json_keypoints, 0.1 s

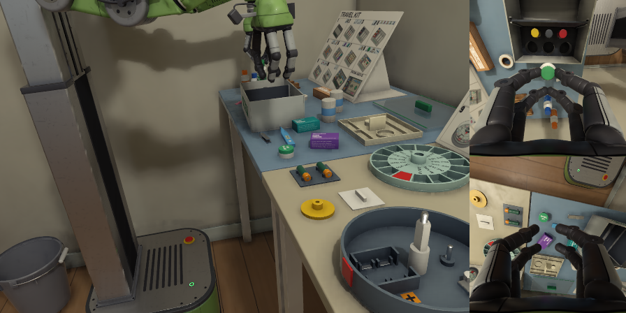R 434 -340 997, 0 0 -100, -22 97 0, 24, tips 18 -20 147, 18 20 147, -18 20 147, -18 -19 146. L 499 92 958, 1 1 -100, -100 8 -1, 16, tips 18 16 146, 18 -16 146, -18 -5 146, -18 5 146. Base. Camera 246 -1069 1147, 10 91 -41, 98 -16 -11
{"right": {"points": [433.5, -340.1, 1117.4, 438.8, -361.2, 997.3, 428.9, -318.0, 997.4], "thumb": [18.4, -20.2, 146.7], "index": [18.4, 20.0, 146.6], "middle": [-18.4, 20.0, 146.6], "ring": [-18.4, -19.3, 146.4]}, "left": {"points": [498.0, 91.2, 1077.9, 480.7, 93.5, 957.8, 517.0, 90.7, 958.0], "thumb": [18.2, 16.0, 146.2], "index": [18.4, -16.5, 146.2], "middle": [-18.4, -5.3, 146.5], "ring": [-18.4, 5.4, 146.5]}, "base": [0.0, 0.0, 0.000]}

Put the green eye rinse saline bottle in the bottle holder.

{"right": {"points": [433.4, -340.2, 1117.1, 438.9, -361.5, 997.0, 428.9, -318.0, 997.1], "thumb": [18.4, -20.7, 146.2], "index": [18.4, 20.3, 146.7], "middle": [-18.4, 20.3, 146.7], "ring": [-18.4, -19.6, 146.5]}, "left": {"points": [496.5, 71.8, 1086.3, 485.6, 73.1, 966.3, 507.4, 71.4, 966.3], "thumb": [18.3, 4.9, 142.0], "index": [18.4, 0.3, 139.3], "middle": [-18.4, 11.7, 138.2], "ring": [-18.4, -11.6, 138.2]}, "base": [0.1, -0.1, -0.001]}
